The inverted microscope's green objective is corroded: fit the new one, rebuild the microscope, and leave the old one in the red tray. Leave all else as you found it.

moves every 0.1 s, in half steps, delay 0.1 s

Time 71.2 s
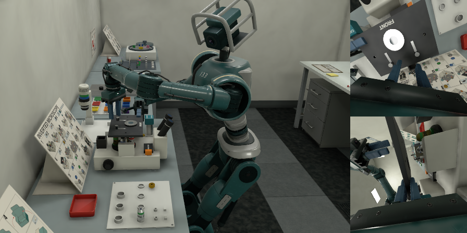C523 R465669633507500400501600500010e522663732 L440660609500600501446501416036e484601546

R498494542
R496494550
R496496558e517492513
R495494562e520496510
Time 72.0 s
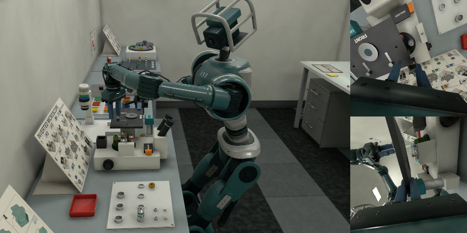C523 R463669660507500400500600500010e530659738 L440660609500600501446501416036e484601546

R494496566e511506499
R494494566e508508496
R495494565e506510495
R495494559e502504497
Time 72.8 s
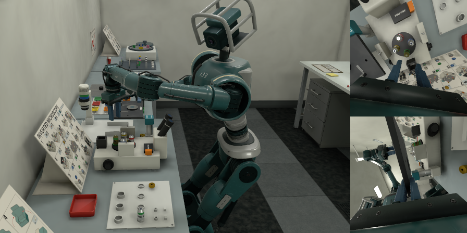C523 R461669684507500400500600500010e531657740 L440664610500600501446501416036e483604547

R499496512e498504496 L498572509
R499494504e498506496 L498558506499500502500
Re498506496 L502536504
Re499506494 L502514501
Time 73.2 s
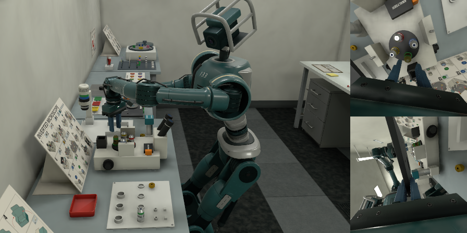C523 R460670686507500400500600500010e531657740 L440678611500600500446500416036e482610549

Re499506494
Re501508496
Re501508496
hold
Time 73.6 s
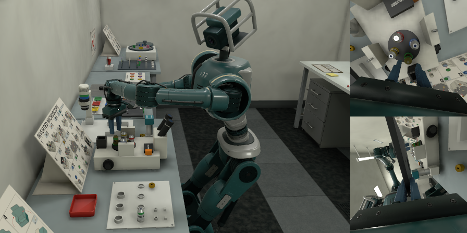C523 R460670686507500400500600500010e531657740 L440679611500600500446500416036e482610549

hold
L500514500
L499528502
L500538503
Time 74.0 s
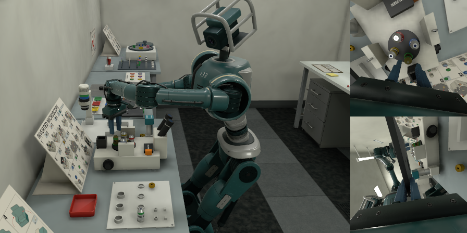C523 R460669686507500400500600500010e531657740 L440681611500600500446500416036e482612549

L500540503
L502536501
L500530500
L500516500
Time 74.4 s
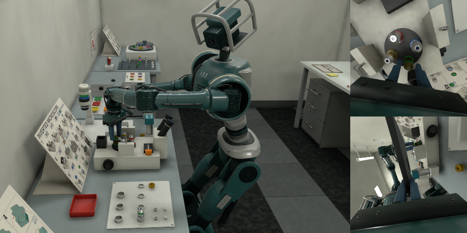C523 R460669686507500400500600500010e531657740 L440689612500600500446500416036e481617550

hold
hold
L500500500500500500477
hold
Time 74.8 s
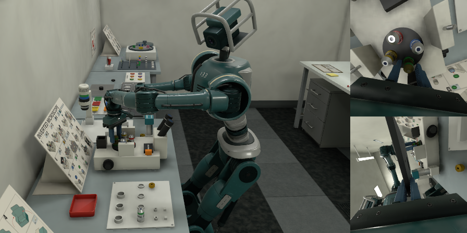C523 R460669686507500400500600500010e531657739 L440691612500600500446500416033e481617550

hold
hold
hold
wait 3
L501498498500454500500e499492502
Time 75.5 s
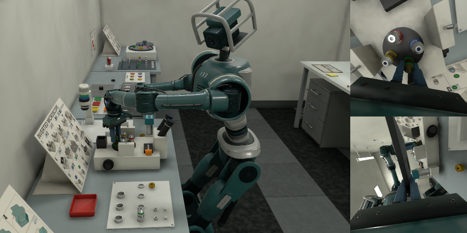C523 R460669686507500400500600500010e531657740 L440691612500600500446500416023e481617551

Re501506496 L501498498498408499500
Re500508497 L501498498498390499500
Re500508497 L502498501498390499500
Re499506494 L502498501498390499500
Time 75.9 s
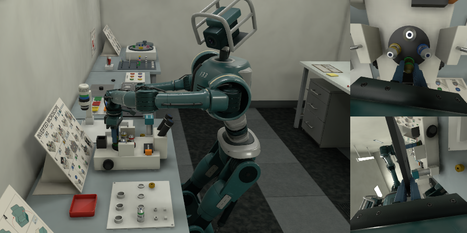C523 R460670686507500400500600500010e531657740 L440691612500600500508500400023e481616551

Re499506494 L502498501498392499500
Re501506496 L502498501498390499500
Re501508496 L502498501498390499500
L502498501498390499500
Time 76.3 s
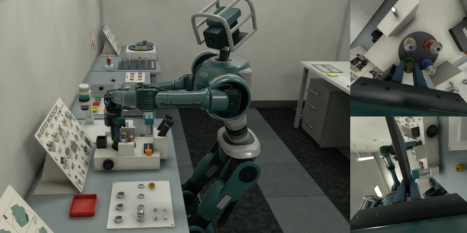C523 R460669686507500400500600500010e531657740 L440691612500600500579500438023e481615551

L500498503498392499500
L500498503498392499500e501490506
L500498503500390497500
L500498503500392497500
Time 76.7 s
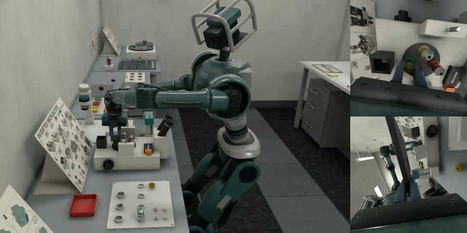C523 R460669686507500400500600500010e531657739 L440691612500600500599500515023e481613551

L499498502500390497500e499492507
L499498502500390497500
L499498502500390497500
R500494500 L498498503500392500500e498492509
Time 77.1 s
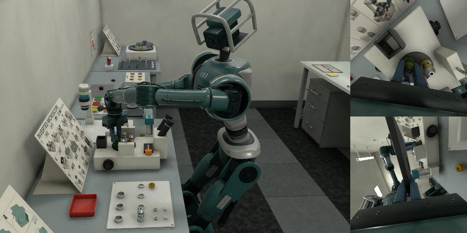C523 R460669686507500400500600500010e531657740 L440691612500600500555500583023e481612552

L498498503500390500500
L497498500500390500500
L497498500500392500500e499488507
L497498500498392499500
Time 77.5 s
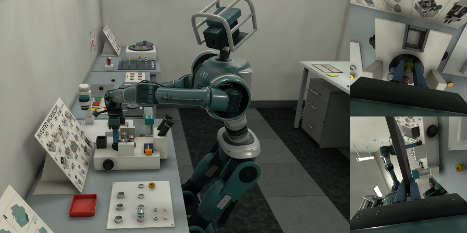C523 R460669686507500400500600500010e531657740 L440691612500600500466500594023e481610553

L497498500498392499500
L497498500500390500500e499490507
L497498500500390500500
L498498499498390499500e501486508
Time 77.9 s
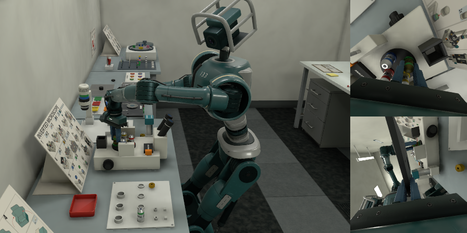C523 R460669686507500400500600500010e531657740 L440691612500600500412500548023e481608554

L498498499498400499500
L498498499498438499500
L500498500498478499500
hold
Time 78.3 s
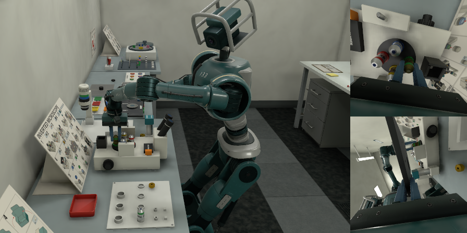C523 R460669686507500400500600500010e531657739 L440691612500600500400500492023e481606555

hold
L500498500501500498510
hold
L501500498498502499500
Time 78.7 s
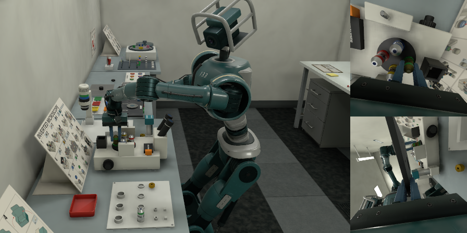C523 R460669686507500400500600500010e531657739 L440690612500600501400500491031e481606554

hold
L500500500500508500500
L500498500500544500500
L501498498500582500500e500506497
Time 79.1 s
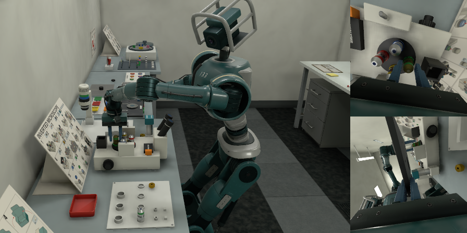C523 R460669686507500400500600500010e531657739 L440691612500600500400500506033e481607554

L501500498500600500500
L501500498502604501500e499508494
L500500500502606501500
L500498500502604501500
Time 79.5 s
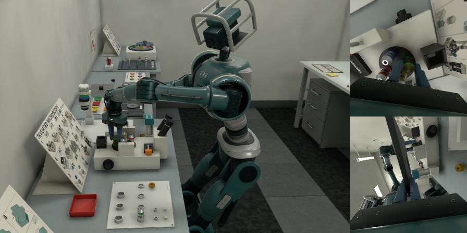C523 R460669686507500400500600500010e531657739 L440691612500600500426500567033e481609553

L501500498500604500500e500508497
L501500498500606500500
L502500501502606501500
L500500500502604501500e500506497
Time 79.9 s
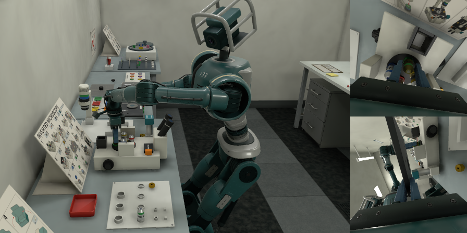C523 R460669686507500400500600500010e531657739 L440691612500600500496500600033e481612552

Re500506497 L500498500500604500500
Re500508497 L500498500500604500500
Re501508496 L503500500502606501500
L501500498502606501500
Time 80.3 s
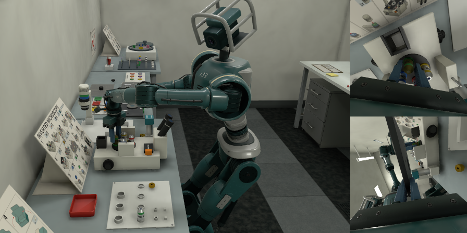C523 R460669686507500400500600500010e531657740 L440691612500600500568499573033e481613552

L500500500500604500500e501506498
Re499506494 L500500500500604500500
Re501508496 L500498500502604501500
L501500498502606501500
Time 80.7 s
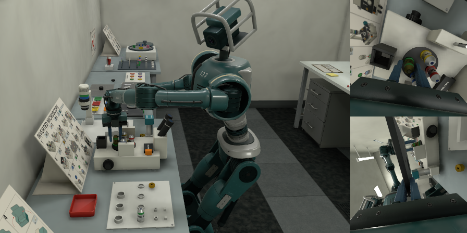C523 R460669686507500400500600500010e531657739 L440691612501600500600499503033e481614551

L501500498502606501500e501504496
L502500501502604501500
L500498500502604501500e500500500
L501500498500604500500
